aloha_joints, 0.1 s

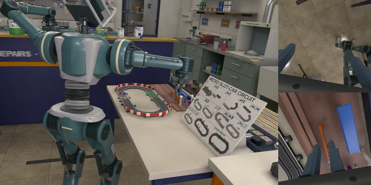R joints 78 67 -89 83 -93 80 -12, 474 -444 60, 0 0 -100, 47 -88 0, 16. L joints 13 129 -9 107 128 -85 8, 326 445 320, 0 0 -100, 0 -100 0, 110. Torso joints 430. Base. Camera -1078 -675 581, 90 29 -33, 33 -94 6
[0.223, 2.249, -0.152, 1.873, 2.236, -1.485, 0.144, 1.00, 1.367, 1.175, -1.551, 1.452, -1.628, 1.396, -0.207, 0.15, 0.430, 0.000, 0.000, 0.000]

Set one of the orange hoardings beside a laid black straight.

[0.222, 2.249, -0.153, 1.873, 2.235, -1.485, 0.144, 1.00, 1.370, 1.171, -1.552, 1.450, -1.632, 1.403, -0.202, 0.15, 0.430, 0.000, 0.000, 0.000]
